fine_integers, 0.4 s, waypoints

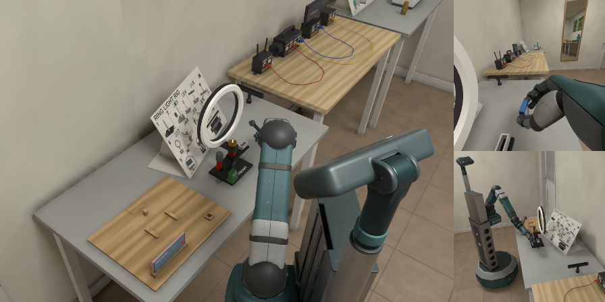R 32 -716 137, 46 -58 -68, -73 -67 8, 26, tips 15 25 124, 21 67 125, 4 65 125. Base. Camera 170 581 1148, 0 -76 -65, -100 -2 3
3187,-71586,13746,23659,-9902,9848,2567,1531,2535,12422,2149,6715,12520,407,6490,12533,0,0,0

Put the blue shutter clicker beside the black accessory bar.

9089,-71109,13002,24284,-8902,10129,1126,1745,3701,12121,2047,5706,12235,410,6475,12552,2,0,2
